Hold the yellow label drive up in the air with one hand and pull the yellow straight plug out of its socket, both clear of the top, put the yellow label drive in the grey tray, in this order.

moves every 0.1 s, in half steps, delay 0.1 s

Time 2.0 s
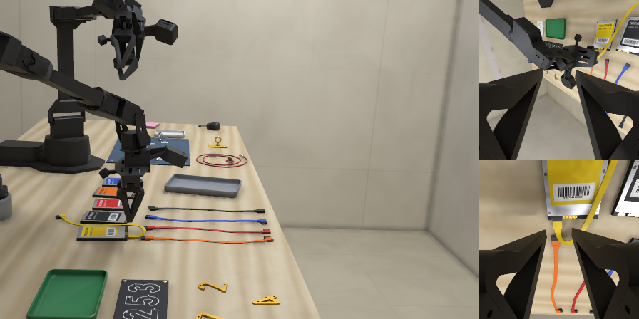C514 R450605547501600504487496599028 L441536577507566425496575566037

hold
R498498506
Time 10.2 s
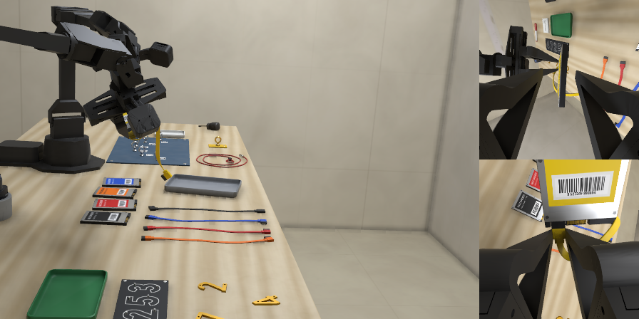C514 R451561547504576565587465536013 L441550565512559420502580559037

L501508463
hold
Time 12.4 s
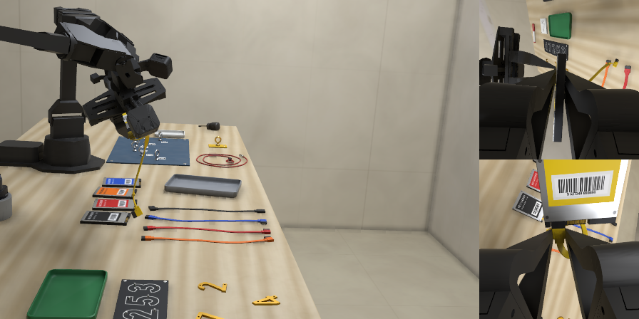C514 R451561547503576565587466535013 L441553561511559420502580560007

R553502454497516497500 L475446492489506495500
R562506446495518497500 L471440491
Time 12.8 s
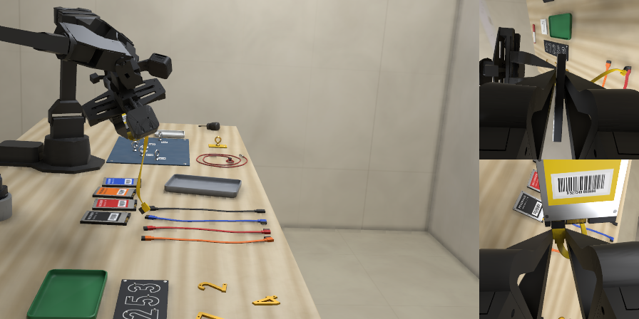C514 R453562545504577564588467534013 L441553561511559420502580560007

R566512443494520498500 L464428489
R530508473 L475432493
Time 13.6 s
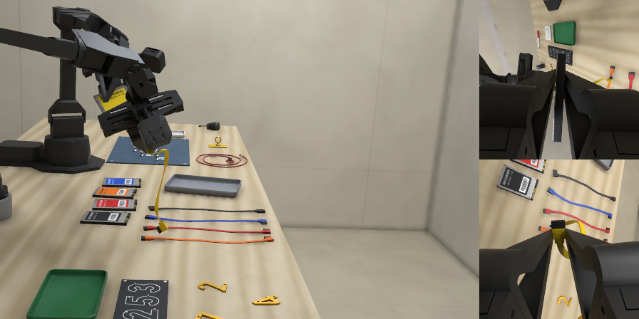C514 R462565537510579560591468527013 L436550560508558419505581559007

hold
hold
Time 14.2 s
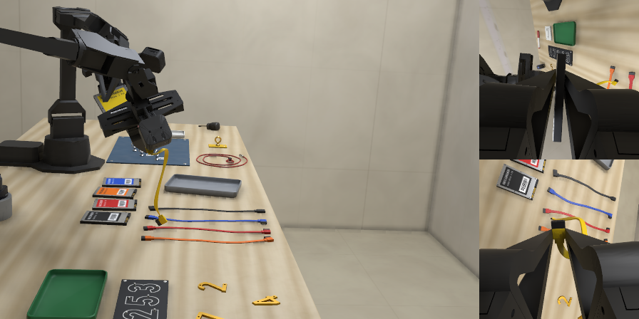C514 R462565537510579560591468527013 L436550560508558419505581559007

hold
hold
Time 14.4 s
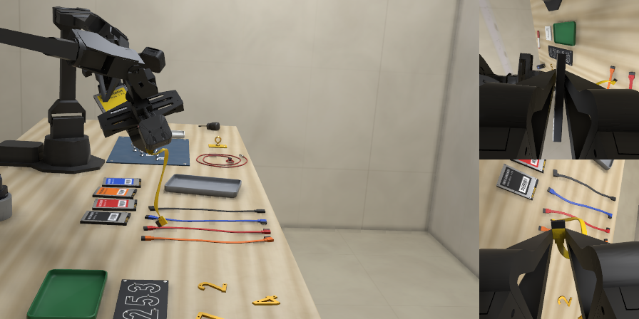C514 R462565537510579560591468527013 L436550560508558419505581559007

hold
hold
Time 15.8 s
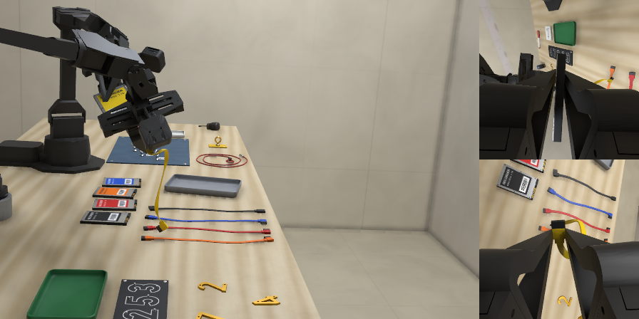C514 R462566537510579560591468527013 L436550560508558419505581558007

hold
hold
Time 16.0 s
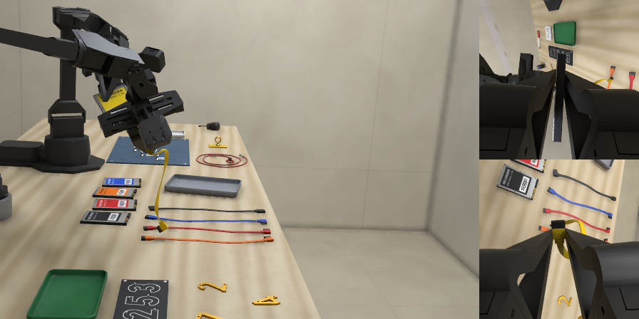C514 R462566537510579560591468527013 L436550560508558419505581558007

hold
hold
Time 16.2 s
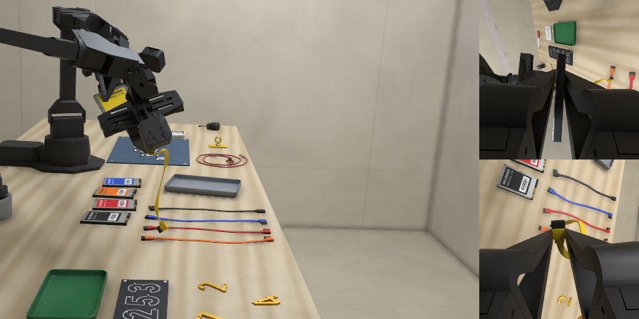C514 R462566537510579560591468527013 L436550560508558419505581558007

hold
R508480492498502499500 L502458509490496497500
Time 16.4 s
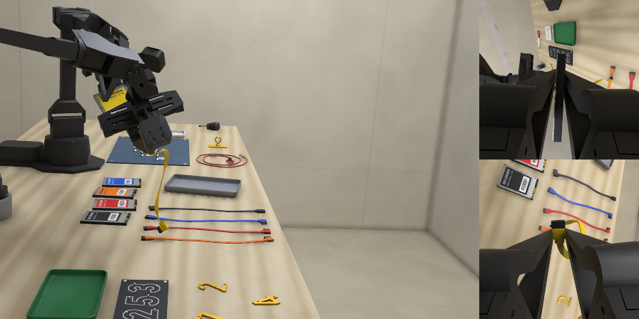C514 R462566537510579560591468527013 L436550560508558419505581558007

R515468483494500500500 L510464523490492499500
R529454466485500500500 L527476546488480505500
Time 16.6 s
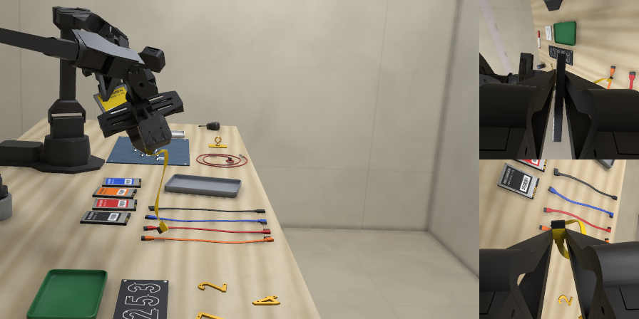C514 R461565536509581559591470528013 L436549560509558419504581558007

R544444449476500498500 L546492572489470512500
R557454432467502500500 L563504593490460516500
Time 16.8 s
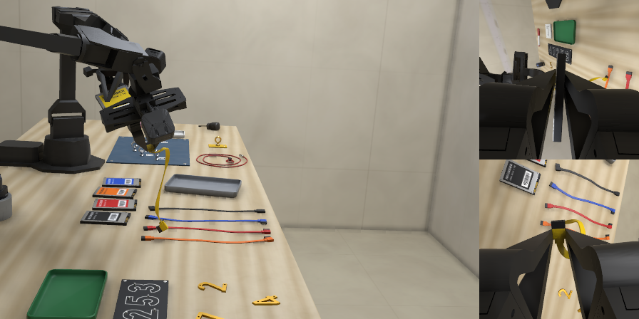C514 R464563532508584554591472531013 L439551564512557419498582557007

R559470422461500500500 L572514605489456518500
R544496425460500502500 L574518612489454520500
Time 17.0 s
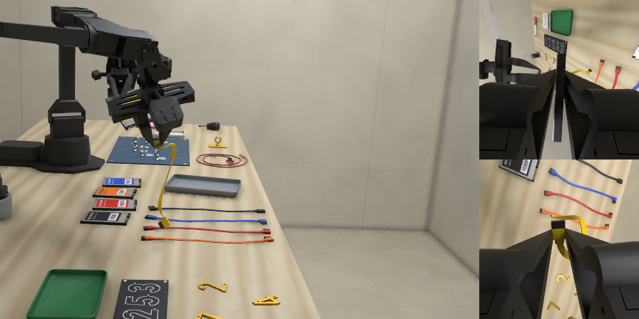C514 R468561527507589544591476534013 L444554572518557420487582556007

R519518435463500501500 L574520614489452520500
R485542455467500500500 L574522614491452520500
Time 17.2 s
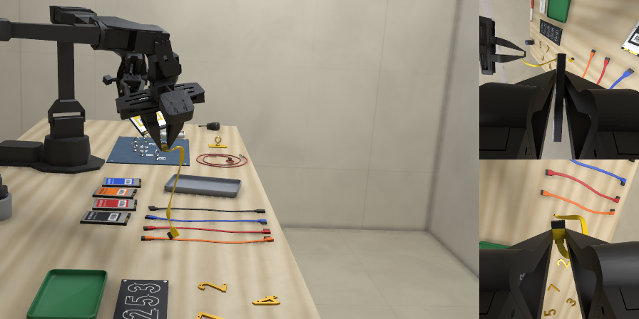C514 R470563520505594534591482536013 L450558580524558422475581553007

R456558472471500499500 L574524612491452520500
R428574483475498502500 L572526612491452520500
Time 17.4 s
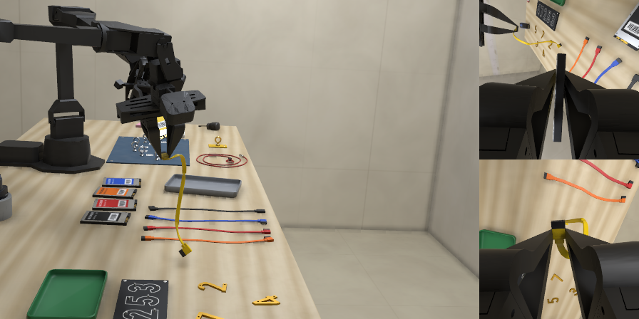C514 R468568517505597525592486537013 L456562589530559425463580548007

R416574491480496499500 L572526614491452520500
R418574491482498497500 L572526614491452520500
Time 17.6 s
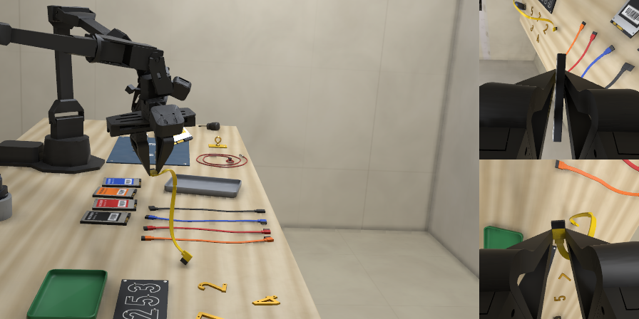C514 R462576516503598518592491538013 L461567598535560428452577542007

R421578492485498496500 L574528614493452519500
R427582494486498496500 L574528614493452519500
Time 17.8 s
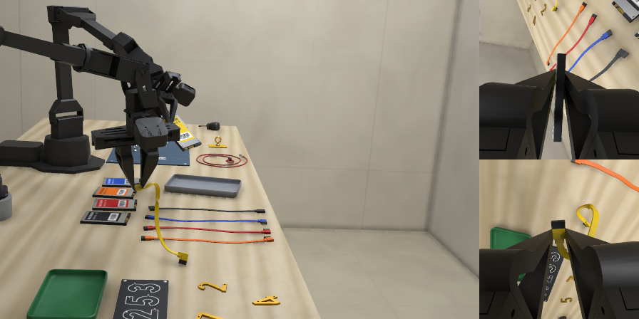C514 R455583516502599512592493539013 L467571607540562432442574534007

R431584495488498497500 L574532612493452519500
R437584494493498496500 L573540608493454519500
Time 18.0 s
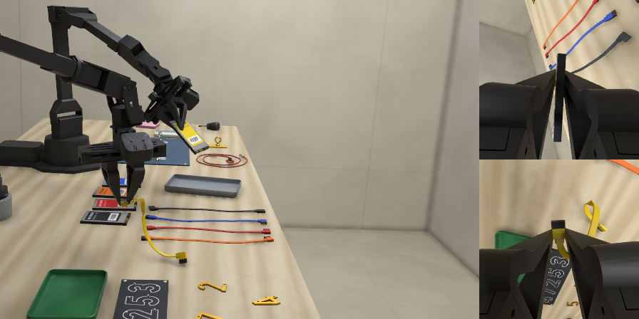C514 R450591515502600508592495540013 L472573615545564437435571526007

R445584496495498497500 L572550599495460519500
R453584498 L564558587496468515500
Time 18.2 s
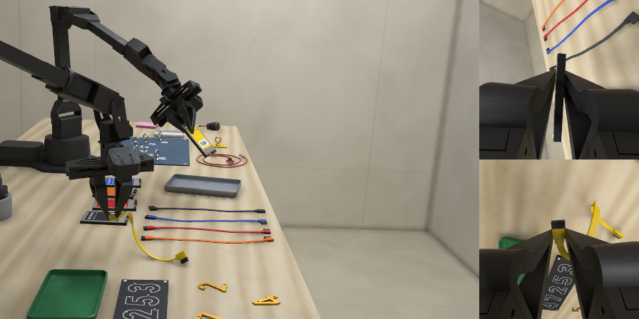C514 R445598514503600506591495540013 L478578624548566442428567517007

R461582500498500499500 L558562571497476510500
R468574502 L551566557497486503500
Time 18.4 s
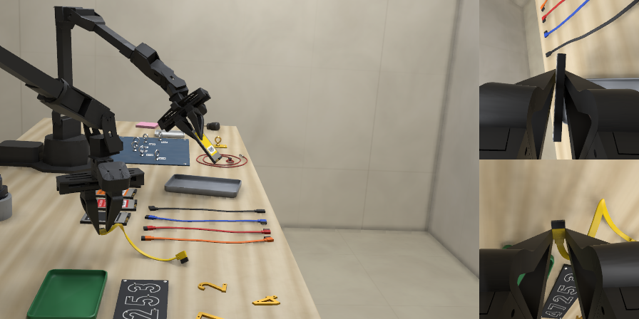C514 R441605514503600505591496540013 L483583630549567445424564511007

R479560503 L547568543498492501500
R487542503501500498500 L541566533
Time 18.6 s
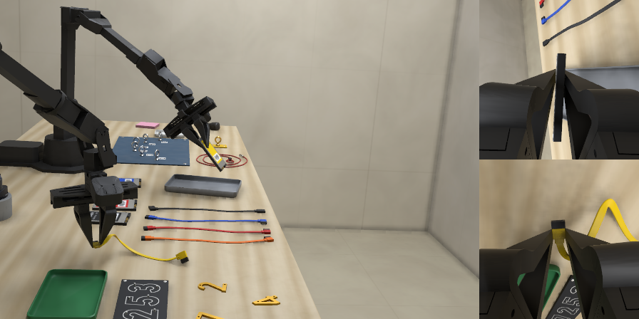C514 R439611514502600505592496540013 L486589633550568446424564511007

R493526502 L535560525
R495514503 L527548515
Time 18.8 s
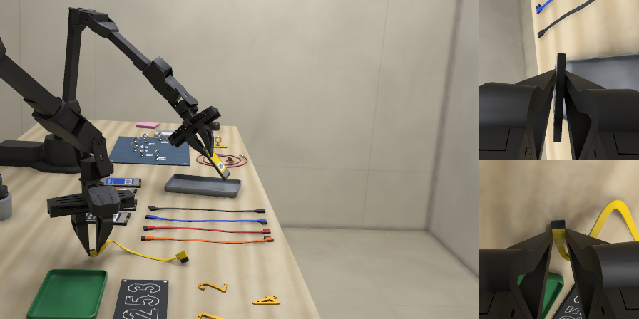C514 R439613514503600504592496540013 L488595636549568446423563510007

L522538510
L515526504
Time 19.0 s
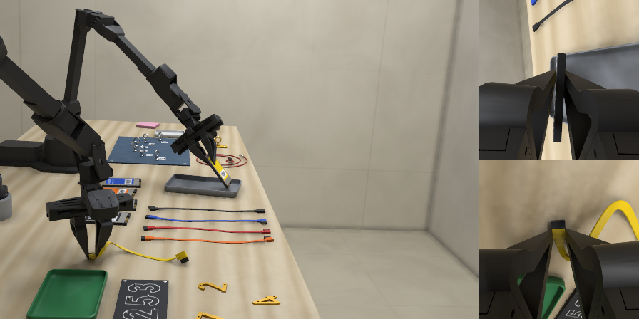C514 R438614514503600504592496540013 L490600636549568446423563510007

L512518503
hold
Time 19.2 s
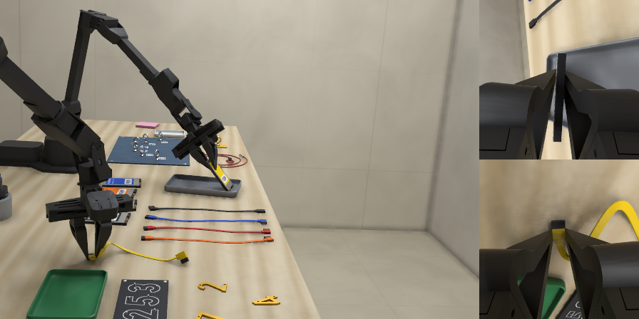C514 R438615514503600504592496540013 L491601636550568446424564509007

hold
hold
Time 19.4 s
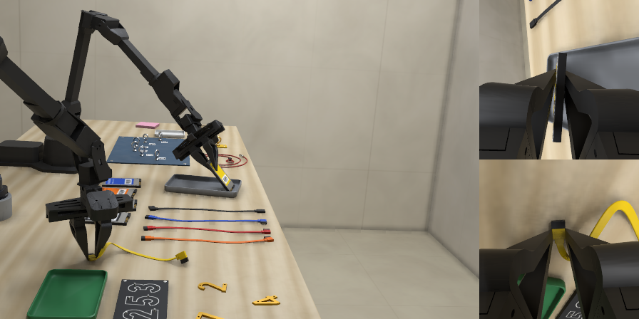C514 R438615514503600504592496540013 L491602636550567445424564509007

hold
R501492502501500498517 L498504506501498504513
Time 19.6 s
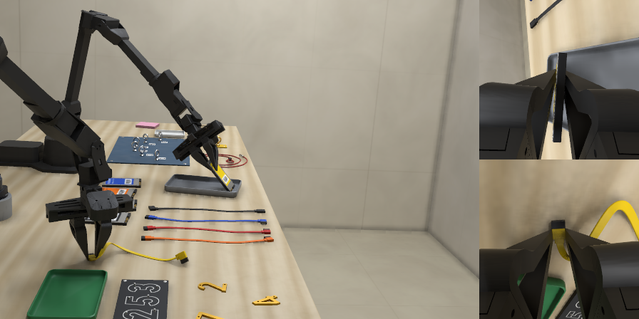C514 R438615514503600504592496540013 L491602636550567445424564509007

R501486502 L492506508502498507526
R499466502 L483508508501498511500
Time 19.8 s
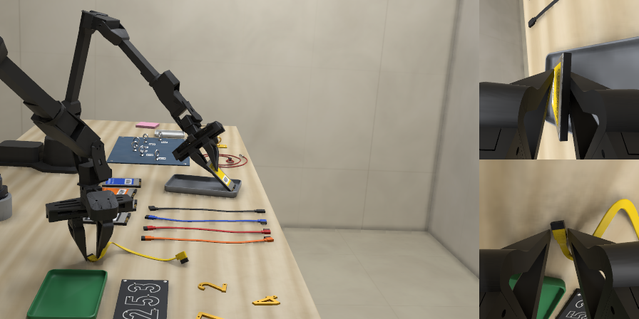C514 R438615514503600504592496540028 L490603636549569446422562509021

R501438502 L476510506501498511521
R503400503 L470512505500500508500
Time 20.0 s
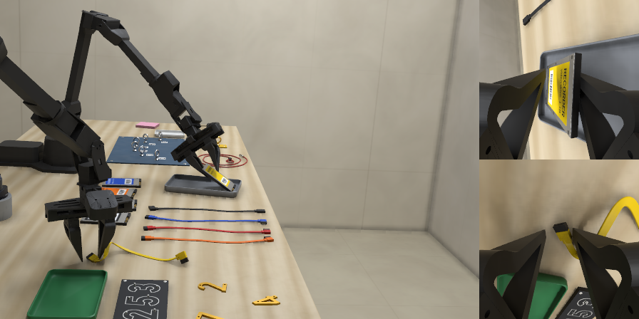C514 R437613513501600502592498540030 L488605637546571447420559509039

R505370503 L466512506500500506500
R504360499 L462504505499500504500
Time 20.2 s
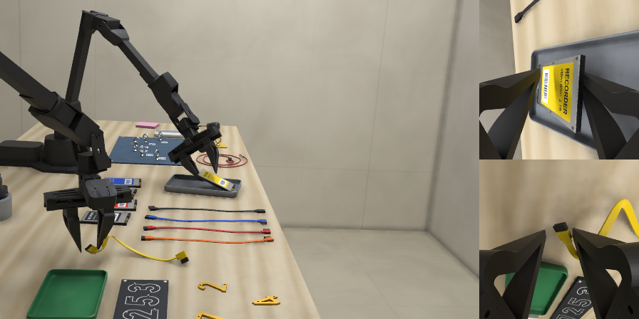C514 R437605512501600502592498540030 L485607637544573447418556509042

R505364495 L460490504
R505392495 L460462502499500498500
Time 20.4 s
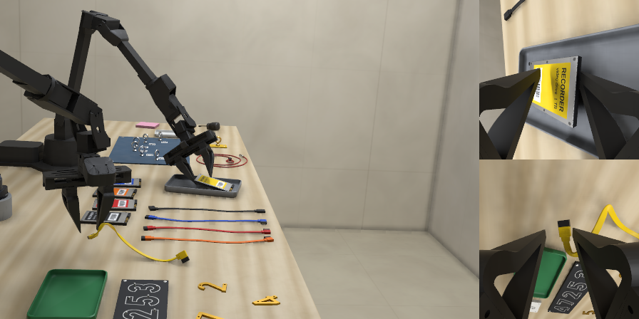C514 R437595512501600502592498540030 L482609638542574447416554509042

R509422498 L462436503
R508450502 L465400501
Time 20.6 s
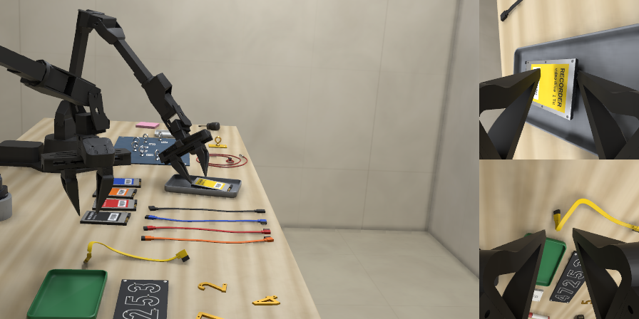C514 R437590511501600502592498540030 L479607639542574447416554508042

L467376502
L469368500
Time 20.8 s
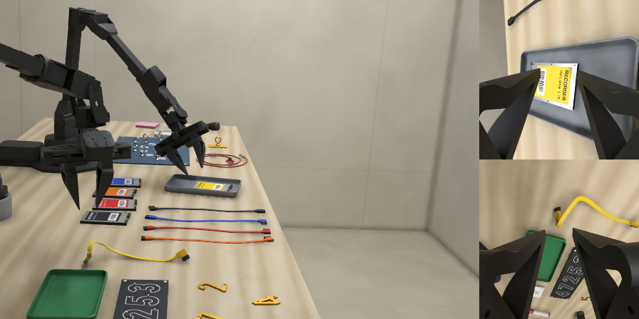C514 R437588511501600502592498540030 L476599639542574447416553507042

L473376501
L484400500
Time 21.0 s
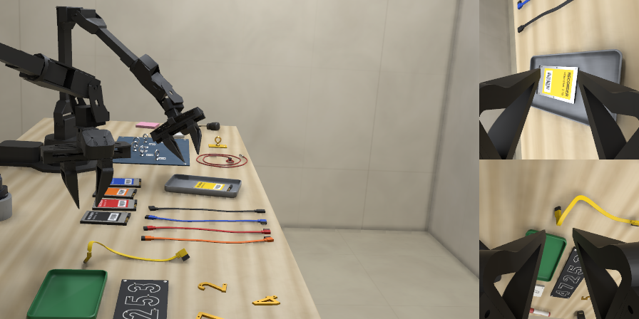C514 R437588511501600502592498540030 L473591640542574447415553507042

L495426497
hold
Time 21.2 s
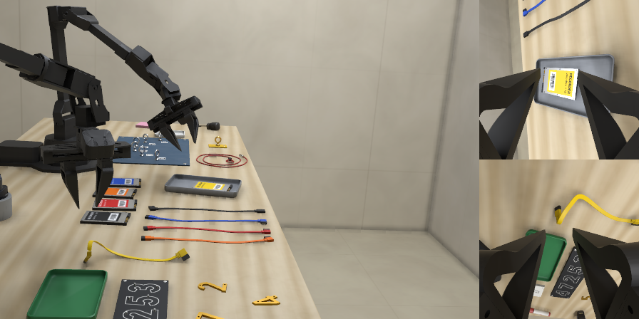C514 R437588511501600502591498541030 L471586640541574447416553508042

hold
L508470494
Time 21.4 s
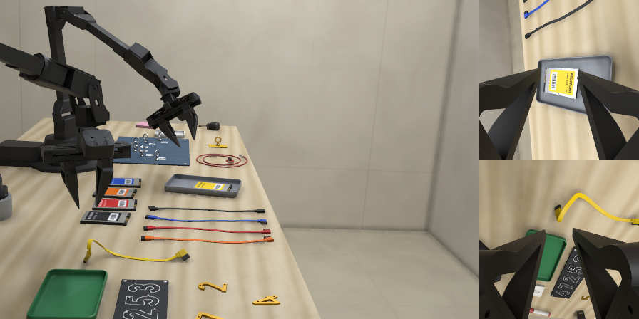C514 R437588511501600502592498540030 L471585640541575448416553509042

hold
hold
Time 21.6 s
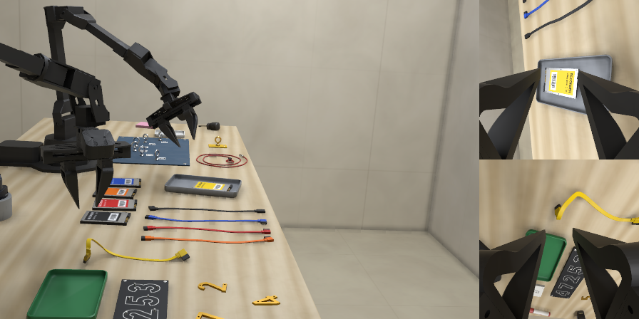C514 R437588511501600502592498540030 L471585640541575448416553509042

hold
hold
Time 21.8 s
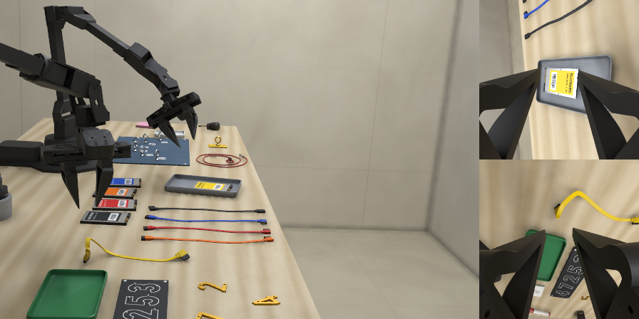C514 R437588511501600502592498540030 L471585640541575448416553509042

hold
hold
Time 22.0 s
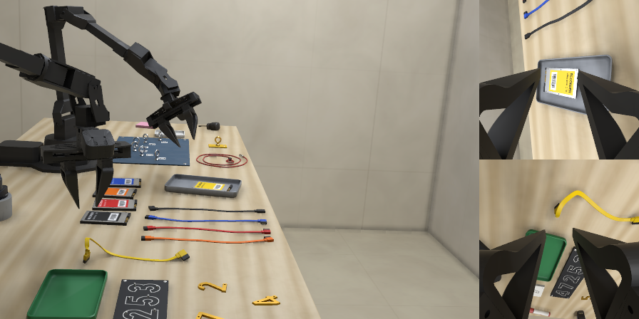C514 R437588511501600502592498540030 L471585640541575448416553509042

hold
hold
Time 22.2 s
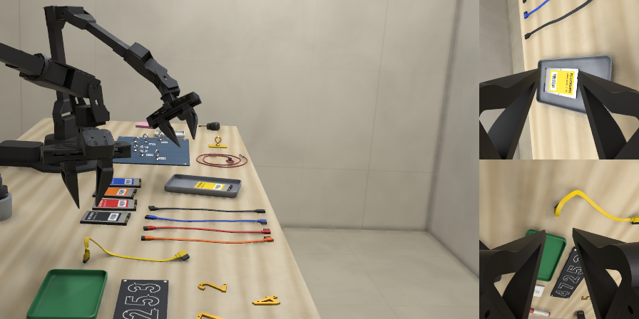C514 R437588511501600502592498540030 L471585640541575448416553509042

hold
hold
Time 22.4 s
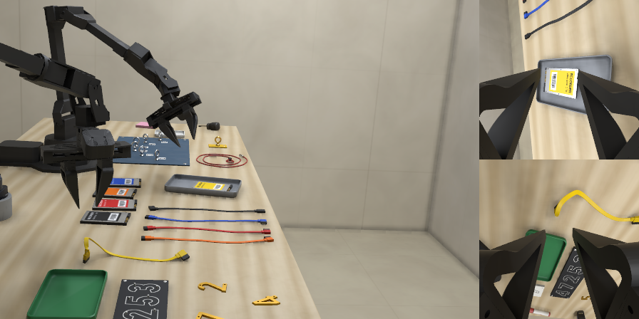C514 R437588511501600502592498540030 L471585640541575448416553509042

hold
hold
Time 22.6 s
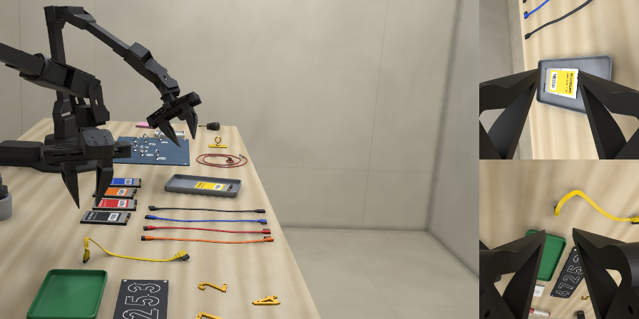C514 R437588511501600502592498540030 L471585640541575448416553509042

hold
hold
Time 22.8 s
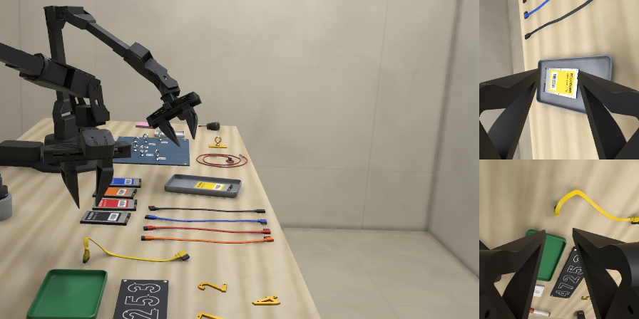C514 R437588511501600502592498540030 L471585640541575448416553509042

hold
hold
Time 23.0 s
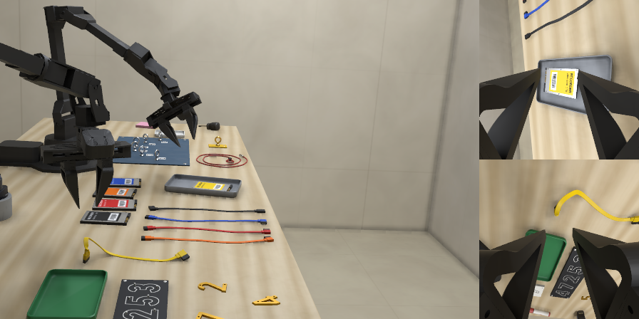C514 R437588511501600502592498540030 L471585640541575448416553509042

done
